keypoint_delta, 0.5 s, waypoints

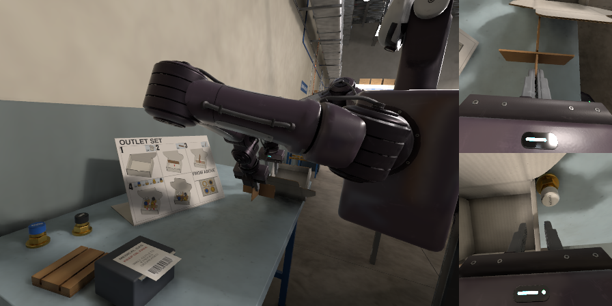R 227 272 1094, 19 88 43, -90 -1 43, 30. L 117 269 815, 29 74 61, 90 0 -43, 2. Base. Camera 391, 1 18 98, 100 -8 0

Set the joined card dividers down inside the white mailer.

R508536519498501499498500499 L500500500497500502505500498 B500500500
